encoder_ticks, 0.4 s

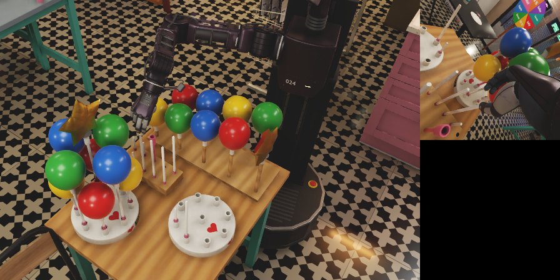R joints 114 78 -105 98 73 -62 20, 520 -415 269, 8 -17 -98, 100 2 8, 24, tips 12 21 104, 20 57 105, 6 58 105, -8 34 55, -18 33 50. Torso joints 598. Base. Camera 1314 43 1204, -65 -20 -74, -34 94 4
3347,2934,854,3164,2877,1347,2279,24,12,21,104,20,57,105,6,58,105,-8,34,55,-18,33,50,598,0,0,2048

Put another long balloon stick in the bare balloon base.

3329,2954,849,3162,2872,1370,2264,24,12,21,104,19,58,105,6,58,105,-8,34,55,-17,33,50,598,0,0,2048
